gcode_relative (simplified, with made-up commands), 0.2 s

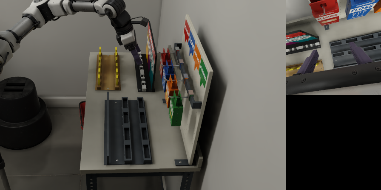R 796 105 265, 44 0 -90, 0 -100 0, 80. Base. Camera 677 -1064 971, 10 79 -61, 99 -8 6

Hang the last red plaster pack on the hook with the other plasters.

G91 G1 X-14.0 Y-0.6 Z2.6
